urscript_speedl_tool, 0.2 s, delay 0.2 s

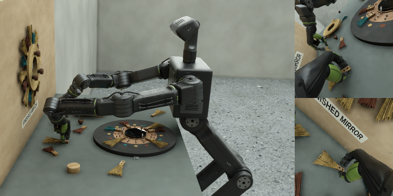R -397 708 1752, 0 100 0, -99 0 -14, 20, tips 15 29 124, 24 64 125, 6 64 125, -10 40 66, -21 39 60. L -335 724 1537, 0 100 0, -10 0 -100, 12, tips 15 -34 124, 24 -60 125, 6 -60 125, -10 -40 64, -21 -39 58. Base. Camera 1580, 2 31 95, 100 -6 0

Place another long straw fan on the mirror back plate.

speedl(in_tool([0.000, 0.000, 0.000, 0.00, 0.00, 0.00]), a=5) # right
rq_move(202) # right
set_thumb([0.000, 0.000, 0.000]) # right
set_index([0.000, 0.000, 0.000]) # right
set_middle([0.000, 0.000, 0.000]) # right
set_ring([0.000, 0.000, 0.000]) # right
set_little([0.000, 0.000, 0.000]) # right
speedl(in_tool([0.039, -0.021, -0.137, 0.00, 0.00, -0.02]), a=5) # left
rq_move(255) # left
set_thumb([0.000, 0.000, 0.000]) # left
set_index([0.000, 0.000, 0.000]) # left
set_middle([0.002, 0.007, -0.003]) # left
set_ring([0.000, 0.000, -0.007]) # left
set_little([0.000, -0.003, -0.006]) # left
set_base([0.000, 0.000, 0.00])
